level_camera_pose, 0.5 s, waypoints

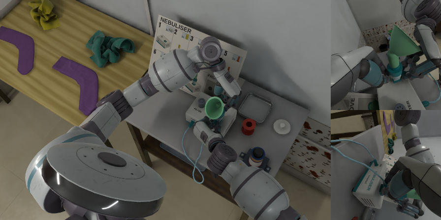R 73 1328 646, 42 60 68, -82 -7 57, 2, tips 21 42 153, 25 73 155, 9 56 79. L 113 1305 706, -18 94 -29, -83 1 56, 0, tips 20 -49 152, 26 -65 155, 9 -54 86. Base. Camera 2220, -8 88 47, 100 9 0
R518832412542560568418493557002t500500500i500500500m500500500 L528826427482594471417501556000t500500500i500500500m500500500 B500500500

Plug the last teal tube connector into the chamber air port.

R518832412542560568418493557014t500491499i498510499m500499504 Lt500499500i500502500 B499500500
